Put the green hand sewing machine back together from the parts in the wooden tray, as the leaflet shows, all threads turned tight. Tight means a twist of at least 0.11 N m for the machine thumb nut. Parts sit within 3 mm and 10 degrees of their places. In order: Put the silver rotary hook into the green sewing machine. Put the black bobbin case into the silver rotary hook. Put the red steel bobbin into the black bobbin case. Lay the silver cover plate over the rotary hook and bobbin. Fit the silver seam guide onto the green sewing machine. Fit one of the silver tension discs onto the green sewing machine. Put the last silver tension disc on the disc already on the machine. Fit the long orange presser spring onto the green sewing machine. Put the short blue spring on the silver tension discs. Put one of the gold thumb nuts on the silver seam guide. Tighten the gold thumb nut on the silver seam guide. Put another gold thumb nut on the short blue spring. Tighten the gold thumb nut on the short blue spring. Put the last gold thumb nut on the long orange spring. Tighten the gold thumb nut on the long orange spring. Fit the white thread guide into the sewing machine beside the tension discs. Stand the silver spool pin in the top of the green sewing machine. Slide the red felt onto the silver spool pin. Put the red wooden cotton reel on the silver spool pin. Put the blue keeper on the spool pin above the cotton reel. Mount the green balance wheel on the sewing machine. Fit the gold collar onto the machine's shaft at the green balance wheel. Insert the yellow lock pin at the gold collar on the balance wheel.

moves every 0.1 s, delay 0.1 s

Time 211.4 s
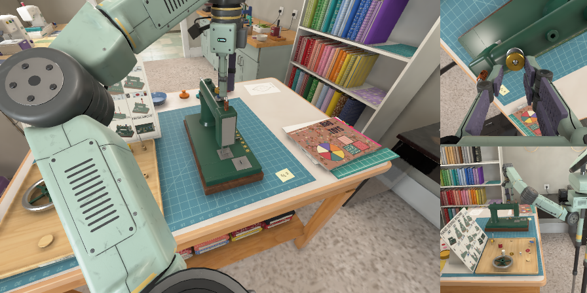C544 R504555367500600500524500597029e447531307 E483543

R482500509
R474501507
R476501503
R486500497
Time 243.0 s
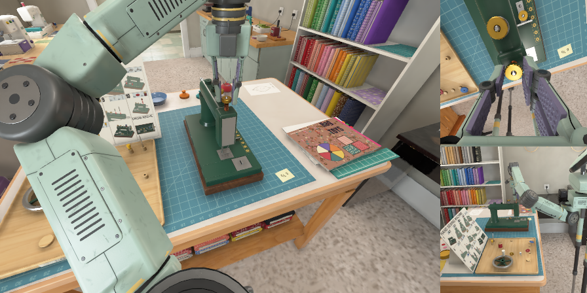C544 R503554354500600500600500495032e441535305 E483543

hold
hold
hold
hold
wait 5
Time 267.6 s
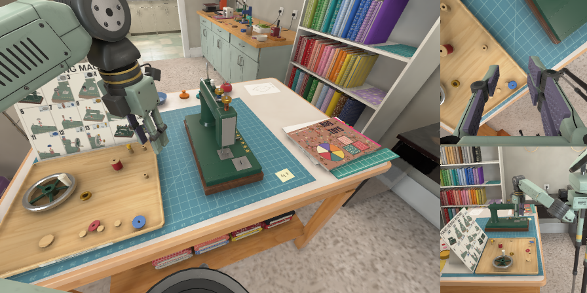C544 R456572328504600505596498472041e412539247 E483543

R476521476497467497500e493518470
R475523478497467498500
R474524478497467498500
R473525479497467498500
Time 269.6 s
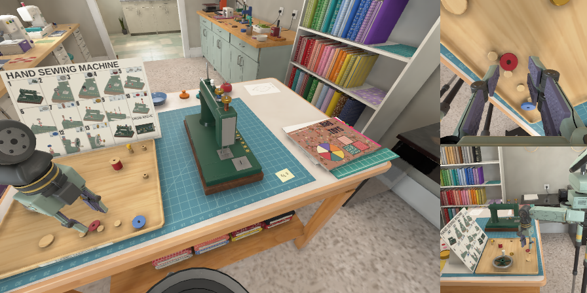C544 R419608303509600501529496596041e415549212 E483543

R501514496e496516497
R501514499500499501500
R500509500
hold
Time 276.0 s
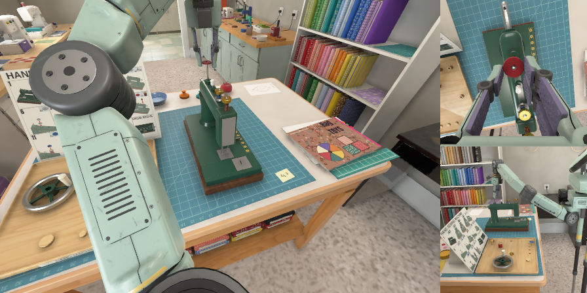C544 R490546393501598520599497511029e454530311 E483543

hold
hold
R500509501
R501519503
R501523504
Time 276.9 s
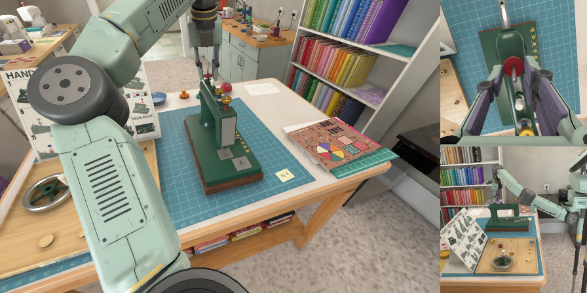C544 R490558395501598520599497511029e448536312 E483543

hold
hold
R501500500
hold
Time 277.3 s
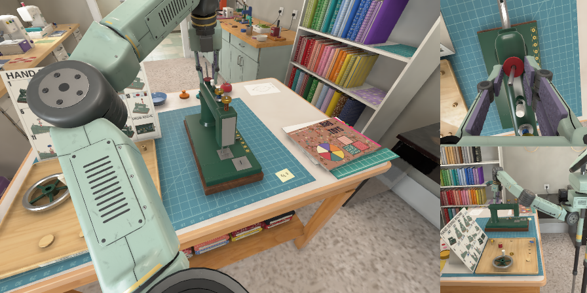C544 R490559395501598520599497511029e448536312 E483543

hold
hold
hold
R500500500500500500510
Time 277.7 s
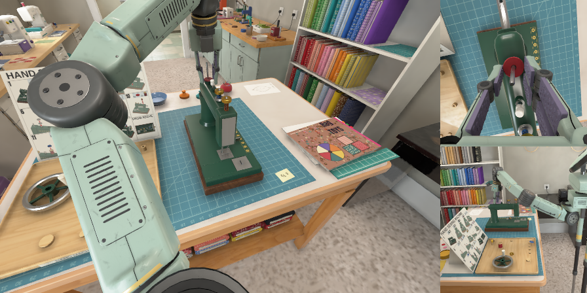C544 R491559395501598520599497511029e448536312 E483543

R500500500500500500507
hold
hold
hold
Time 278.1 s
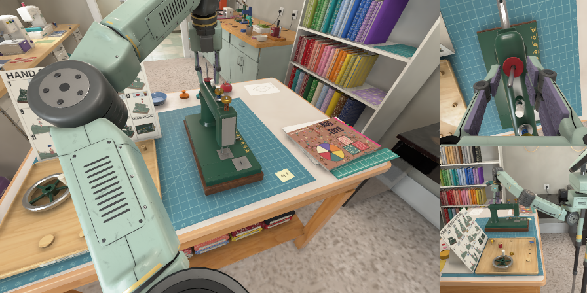C544 R491559395501598520599497511036e448536312 E483543

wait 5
R498485495502502501507
R495470488505506502500
R489467476509514504500
R482472467512520506500
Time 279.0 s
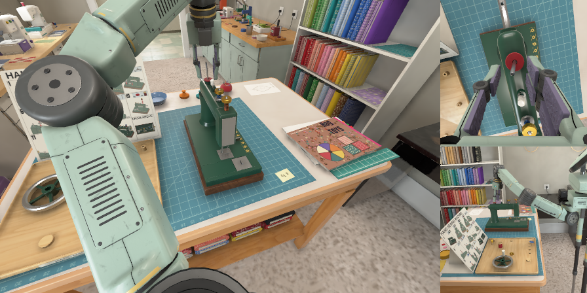C544 R489551391501597525600499503042e444532305 E483543

R473484462511523508500
R467495461508524511500e457512459
R462508464504524511500
R460517468500522511500
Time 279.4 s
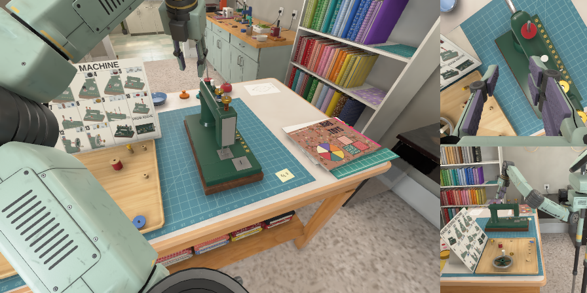C544 R477545375499591540594514470043e425536288 E483543

R459523471497521511500
R459525473496520511500
R458527475495521511500
R458528477494521511500e482519469
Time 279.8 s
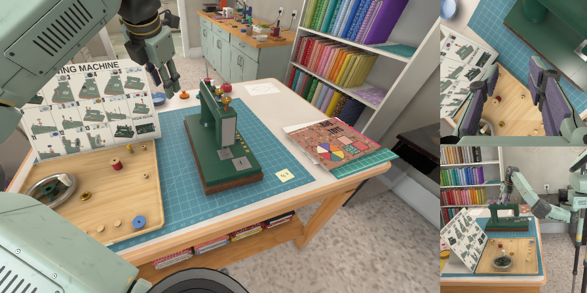C544 R458555362496592539576528442043e413546274 E483543

R460530480493519510500e487511468
R460533482492519510500e489512473
R461535486490518509500e493505476
R463537490488517508500e496503484
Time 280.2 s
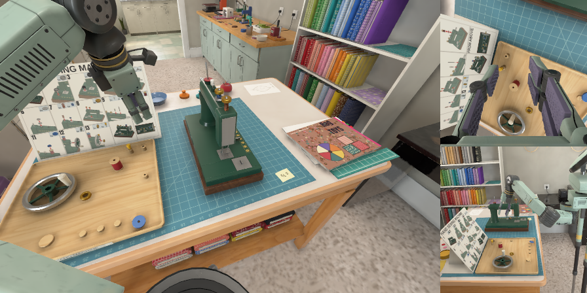C544 R440569354492595531550531419043e408551262 E483543

R463539492487516508500
R466540496487514507500e498505499
R465543497485514506500e501498502
R467541498485513505500e501501507
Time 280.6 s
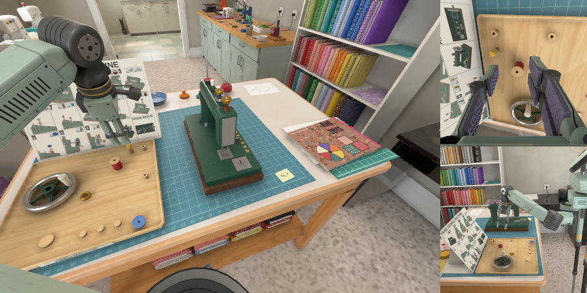C544 R425586352487598514527517405043e408553260 E483543

R473535499487511504500
R480527500490508503500
R489514500495504502500
hold
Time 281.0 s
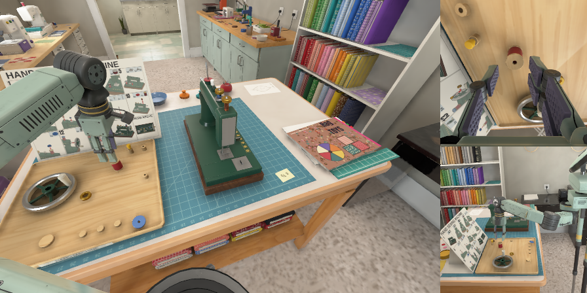C544 R413600351483599499512501401043e408555264 E483543

hold
hold
hold
hold
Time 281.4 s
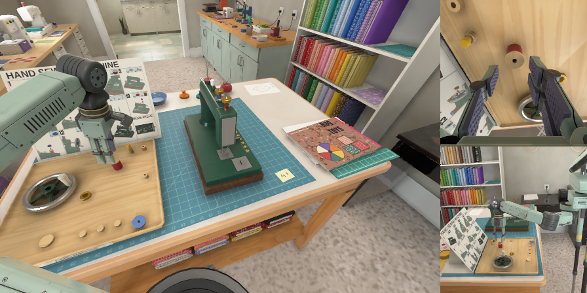C544 R413601351483598499511501401043e408555264 E483543

R501510500
R501520499
R500522499
R500518500
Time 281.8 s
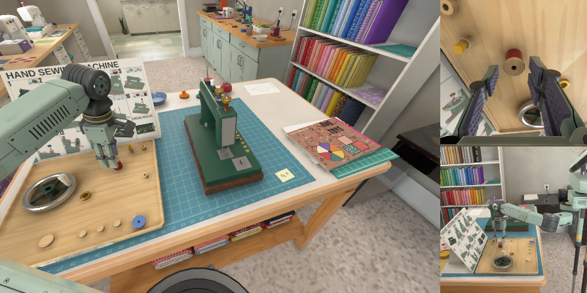C544 R413607351483598499511501401043e407558264 E483543

R500515500
R500512500
R500507500
hold
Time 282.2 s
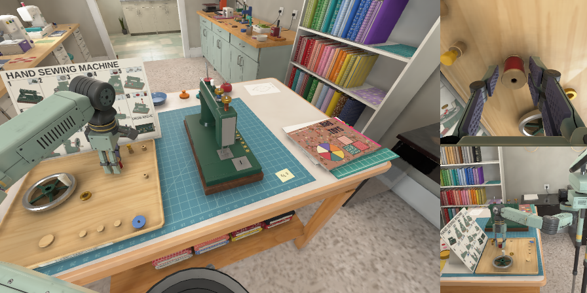C544 R413612351483598499511501401043e406561264 E483543

hold
R500500500500500500481
hold
hold
hold
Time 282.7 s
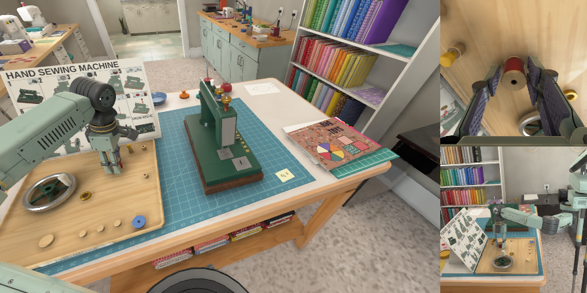C544 R413613351483598499511501401031e406561264 E483543

hold
hold
hold
hold
R502485501500502500500
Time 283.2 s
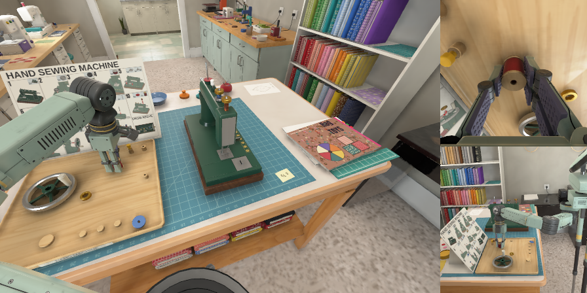C544 R413613351483598499511501401028e406561264 E483543

R506471504500505500500
R517465511501513500500
R528466518501521499500
R534467522500525500500
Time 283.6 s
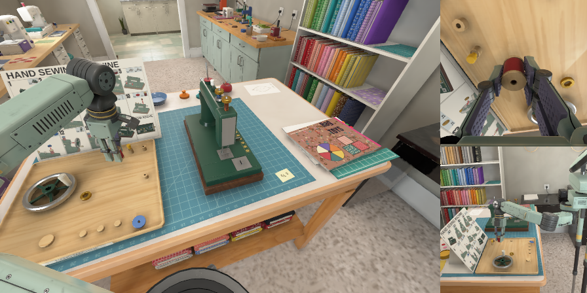C544 R421599356483599503492502400028e408554268 E483543

R536467523500525500500
R536467522500524500500
R535467521501523501500
R534467521501523501500
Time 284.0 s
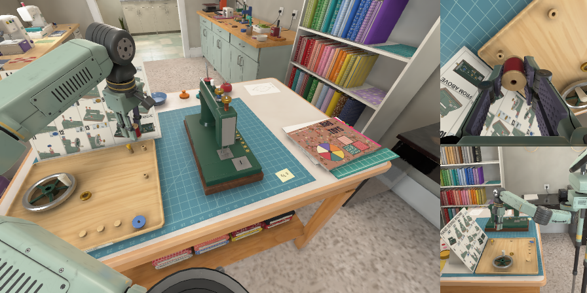C544 R437584365485598509456502410028e414548278 E483543

R534466522501523501500
R534467522502522500500
R535467522503523500500
R535467522504524500500
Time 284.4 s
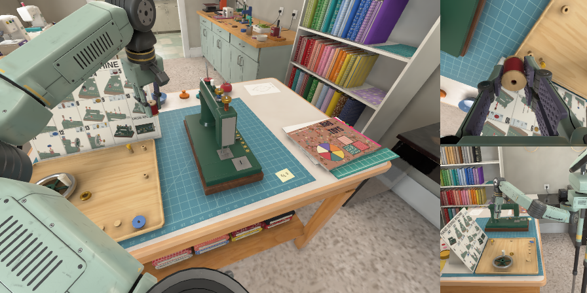C544 R452569375489598516428503431028e422542289 E483543

R535466523506524500500
R535467523507525500500
R534469522507525500500
R535468523505524501500
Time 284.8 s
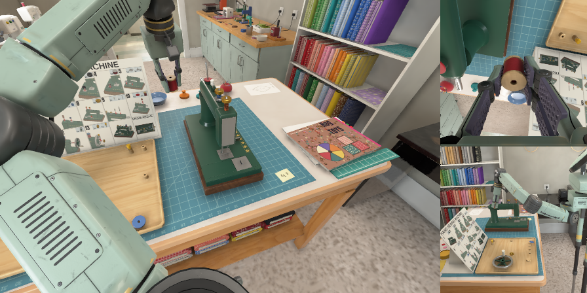C544 R468554384497596528407508464028e431538298 E483543

R537468523502523502500
R537470521497522503500
R535475520494520504500
R529487516494516504500
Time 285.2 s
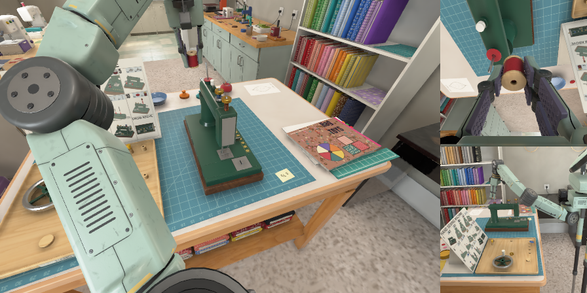C544 R484541394503597524400504497028e451532311 E483543

R521500511494511504500
R510504506
hold
hold
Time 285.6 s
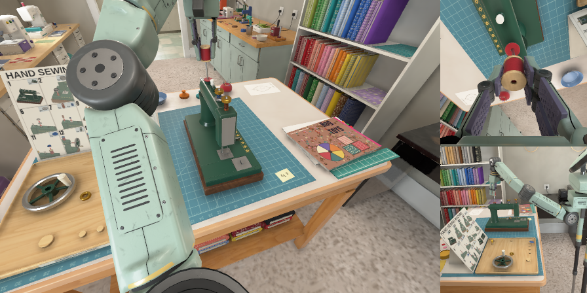C544 R490541397502598518400500506028e461531315 E483543

hold
hold
R500502500
R500503500500500501500
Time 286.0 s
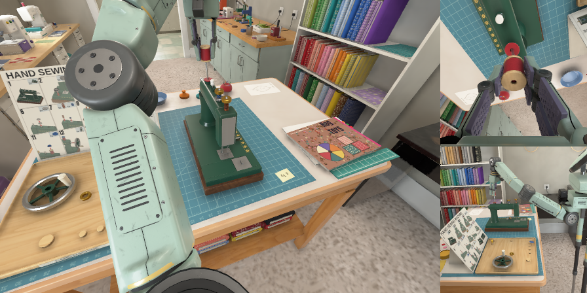C544 R489541397502598518400500506028e461531315 E483543

R500503500
R500503500
R500503500
R500503500
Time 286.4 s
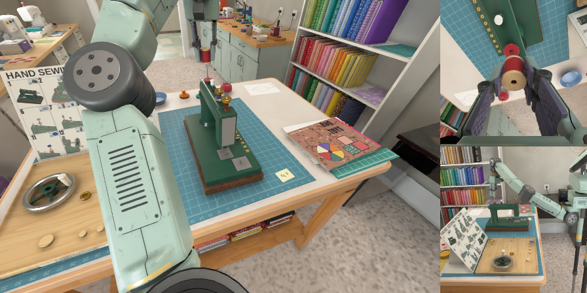C544 R489543397501598518400500506028e460532315 E483543

hold
hold
hold
R501509501
R502518502
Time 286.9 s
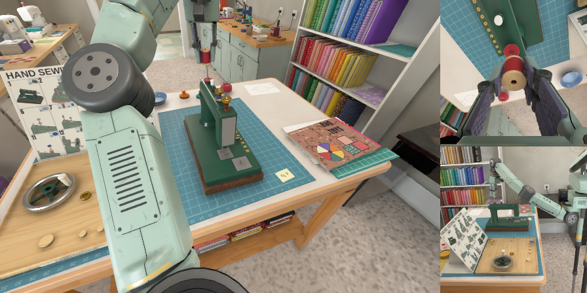C544 R489543397501598518400500506028e459532315 E483543

R501522503
R501521502
R501518501
R501514501
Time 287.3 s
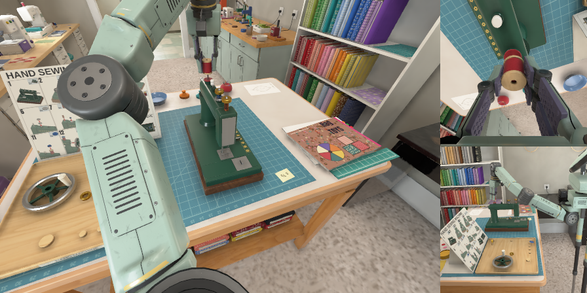C544 R490553397501598518400499506028e454537316 E483543

R501508501
hold
hold
hold
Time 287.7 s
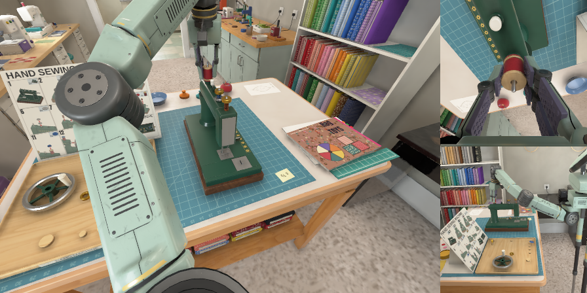C544 R490556398501598518400500506028e453538316 E483543

R500500500500500500510
hold
hold
hold
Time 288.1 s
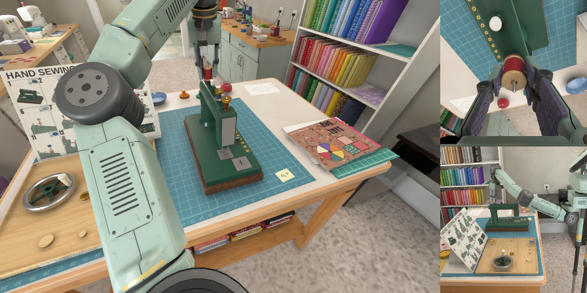C544 R490556398501598518400500506036e453538316 E483543

hold
hold
R500487496500494498505
R499474490499487497500
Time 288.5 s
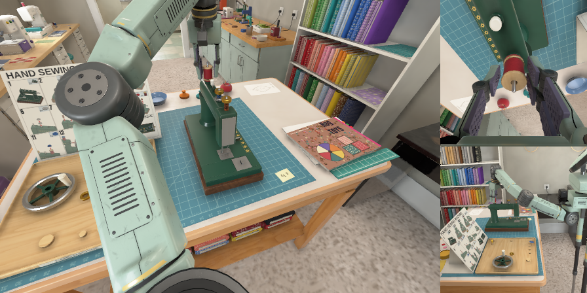C544 R490554397501598518400501503039e453537315 E483543

R499475483499478495500
R498485478499471494500
R494494475498468494500
R493500474498468494500
